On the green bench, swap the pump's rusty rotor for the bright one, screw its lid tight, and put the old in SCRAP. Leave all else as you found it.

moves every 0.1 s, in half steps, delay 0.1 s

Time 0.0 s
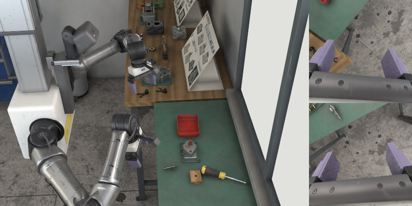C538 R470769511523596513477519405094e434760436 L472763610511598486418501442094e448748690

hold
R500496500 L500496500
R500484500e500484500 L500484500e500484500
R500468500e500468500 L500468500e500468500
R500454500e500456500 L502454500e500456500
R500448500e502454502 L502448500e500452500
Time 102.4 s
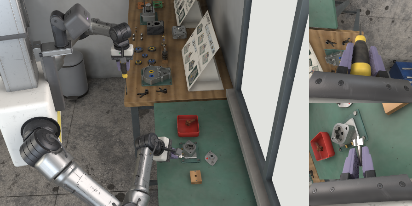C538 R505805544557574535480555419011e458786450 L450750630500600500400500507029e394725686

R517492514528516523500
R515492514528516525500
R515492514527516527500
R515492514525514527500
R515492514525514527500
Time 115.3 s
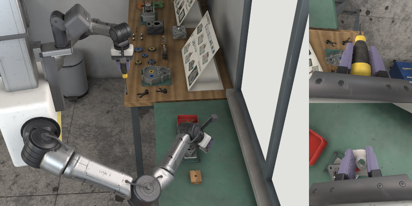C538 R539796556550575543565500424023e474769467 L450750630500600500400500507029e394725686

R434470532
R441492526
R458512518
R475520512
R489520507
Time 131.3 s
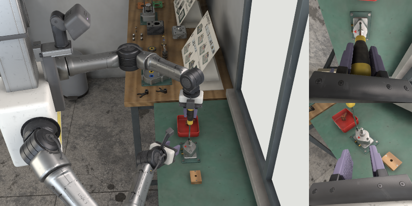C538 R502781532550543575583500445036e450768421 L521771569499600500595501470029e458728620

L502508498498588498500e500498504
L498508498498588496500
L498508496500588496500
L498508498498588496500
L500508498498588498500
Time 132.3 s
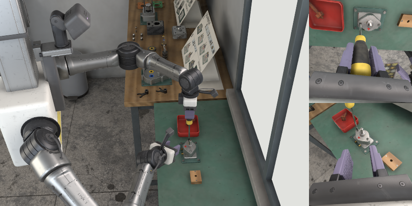C538 R502781532550543575583500445036e450768421 L521771569499600501489501401029e458727620

hold
L500498498
L500492498498492498500
L500490498498454498500
L504492500498412500500
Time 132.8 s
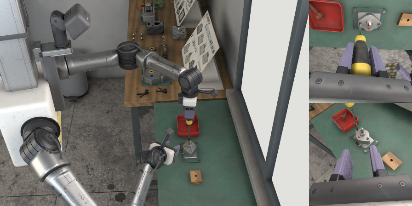C538 R502781532550543575583500445036e450768421 L521770568500600500492500400029e458727620

L502498498500390500500
L502500498500390500500e500500496
L500500500500416500500
L502498502500444500500
L500500500500458500500
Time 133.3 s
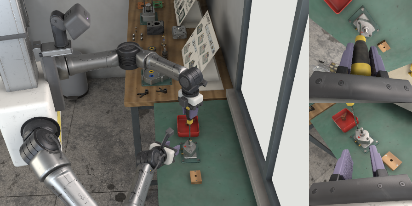C538 R502781532550543575583500445036e450768421 L521770568500600500568500427029e458727620

L504500500500460502500
L504500500500462502500e498494496
L500500500500458500500
L498500500500432498500
L500500502500404500500
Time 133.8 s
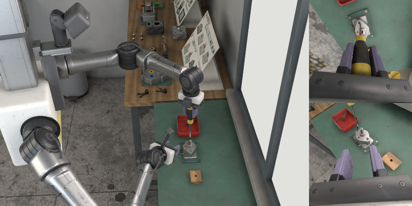C538 R502781532550543575583500445036e450767421 L522770568500600500591500458029e458727620

Re502500500 L502498502500388500500e500498500
L502500502500384500500
L500500502500384500500
L501500506498384502500e500500504
Re498506500 L500500502500384500500
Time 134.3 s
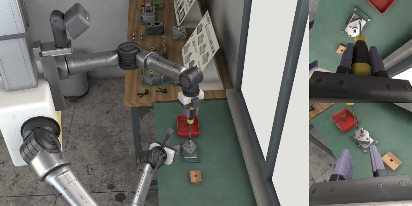C538 R502781532550543575583500445036e450767421 L522770569500600500579500561029e458727620

L500498504500384500500
L496500500500384500500e500502504
L496498504498382500500
L498500500500384500500e500498504
L498500502500384500500
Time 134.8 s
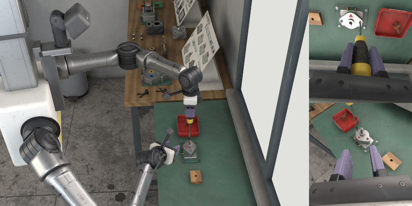C538 R502781532550543575583500445036e450768421 L521770570500600500488500599029e458728621

L498500500500384500500
Re502500500 L496500502498384500500e500498504
L496500500498384500500
L498498498500384500500
L500498496500384502500
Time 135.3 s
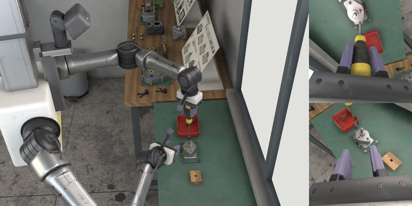C538 R502781532550543575583500445036e450768421 L520770570500600500409500541029e458728622

L502500496500390502500e500500496
L500500498500430500500
L498498500500472498500
hold
hold
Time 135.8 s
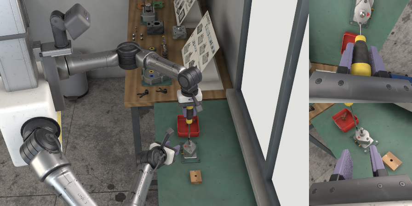C538 R502781532550543575583500445036e450768421 L520770569500600500401500490029e458728621

L500500500
hold
L500502500
L500510500
L500518500500504500500
L500514502500534500500
L502512502500562502500
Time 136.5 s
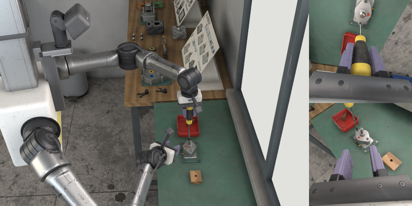C538 R503781532550543575583500445036e450768421 L520771569500600500400500498029e458729622

L500512502500560500500
L500510502500544500500
L500510502500532500500e498498504
L500510502500530500500
L500510498502530500500
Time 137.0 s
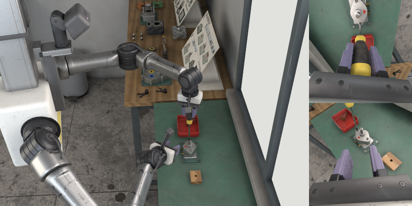C538 R503781532550543575583500445036e450768421 L521771570500600499407500537029e458728622

L498510500502530498500
L498508500502530498500
L500508502500528500500
L500508502500528500500
L500508502500530500500
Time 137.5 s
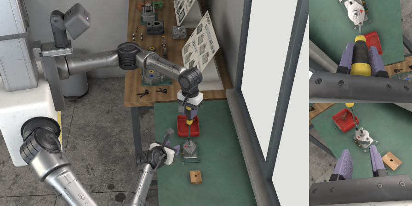C538 R502781532550543575583500445036e450768421 L521771569500600500418500557029e458728621

L500508502500530500500
L500508500502534500500
L498508500502552498500
L500508500502572498500e500500500
L502508502500584500500e500496500
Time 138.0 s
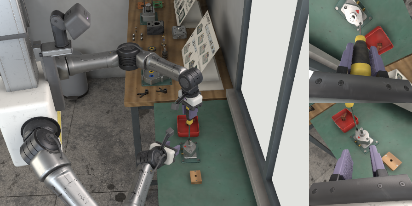C538 R502781532550543575583500445036e450768421 L521771569500600500444500583029e458729621

L504508502500588500500
L502508502500588498500
L502508500502588498500
L502508498502588498500
L504508502500588498500e500496502
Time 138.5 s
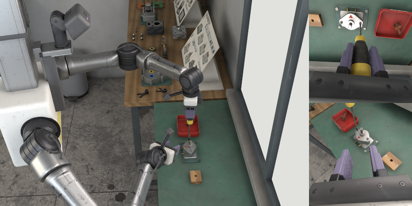C538 R502781532550543575583500445036e450768421 L521771569499600499517501599029e458728621

L500508502500588496500
L500508500500588496500
L500508498502588496500
L504508498502584498500
L504508500500566498500
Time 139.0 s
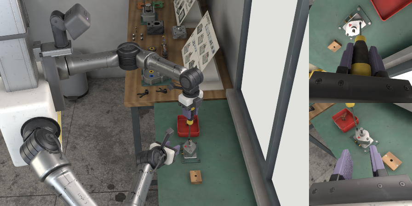C538 R502781532550543575583500445036e450768421 L522771569499600500585501553029e458728620

L500508500500544496500
L500508500500532496500
L500508500500530496500
L504508500500530498500
L504508500500534498500e500496500
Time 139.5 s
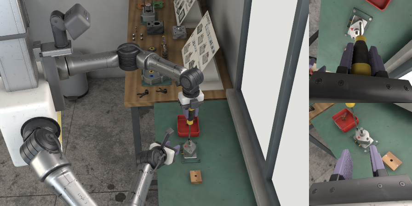C538 R502781532550543575583500445036e450768421 L521771569499600500597501525029e458728620

L500508498500552496500
L500508498500572496500
L500508498500584496500
L500508498500584496500
L500508496500566496500
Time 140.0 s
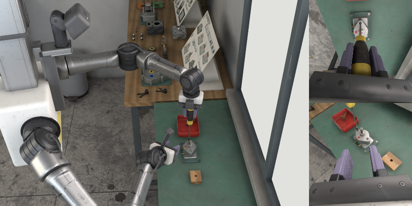C538 R502781532550543575583500445036e450768421 L521771569499600500593501464029e458728620

L500508500498544496500
L502508500498532498500e500500504
L502508500498530498500e500498504
L500508496500530496500
L500508496500534496500
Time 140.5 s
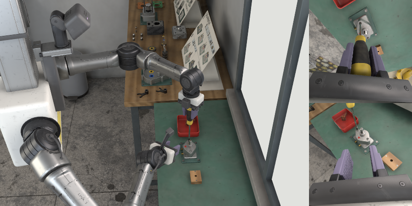C538 R502781532550543575583500445036e450768421 L521771569498600500579501438029e458727620

L498508500498552496500
L500508498498574498500
L500508498498586498500
L500508498498588498500e500500504
L500508498498588498500e497498508
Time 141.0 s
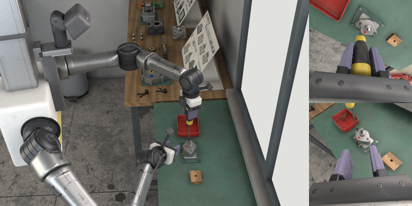C538 R502781532550543575583500445036e450768421 L521772569499600500526501403029e458728620

L498508498498584498500e497500506
L500508498498554498500
L500508498498522498500
L500508498
hold
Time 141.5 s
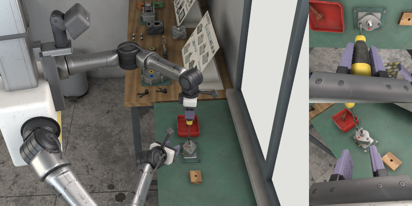C538 R502781532550543575583500445036e450768421 L521772569499600501487501401029e458727620

L500506498
L500498498
L500490498498492498500
L500490498498454498500
L504494500498412500500
L502500498500390500500e500496496
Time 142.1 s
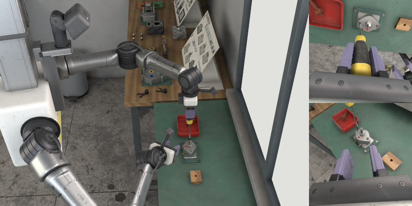C538 R502781532550543575583500445036e450768421 L521770568500600500517500402029e458727620

L502498498500386500500
L502498500500384500500
L502500502500384500500
L502500502500384500500e500502500
L502500500500384500500
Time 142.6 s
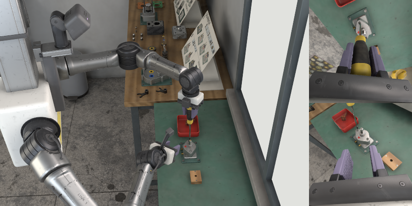C538 R502781532550543575583500445036e450768421 L521770568500600500593500464029e458727620

L502500504498384500500e500496502
L501502506498384502500
L500498502500384500500
L500500502500384500500e502498498
L500498500500384500500
